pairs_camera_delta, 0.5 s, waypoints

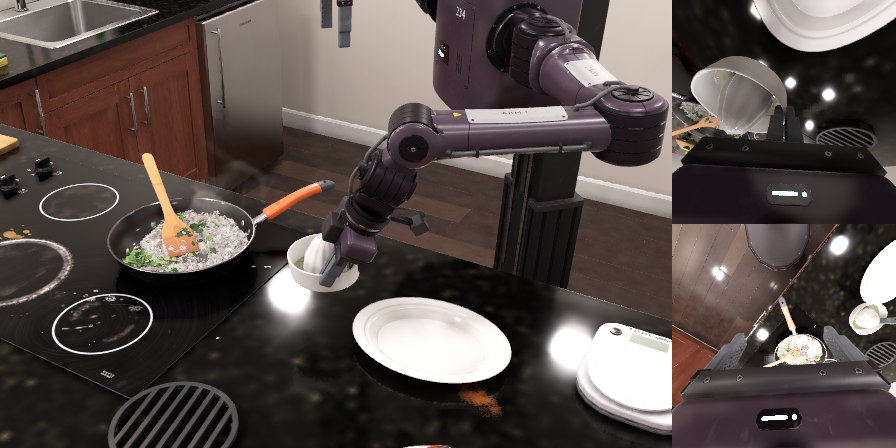R -2 -350 1394, 0 86 51, 27 49 -83, 110. L -13 82 1206, -42 70 58, 5 65 -76, 3. Camera 807, 0 -86 -51

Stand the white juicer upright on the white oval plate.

R: position x=+0 y=+0 z=+0 rotation rx=-0.1 ry=+0.0 rz=+0.1 | L: position x=+145 y=+56 z=-36 rotation rx=+0.1 ry=-9.3 rz=-5.3 grip=-2
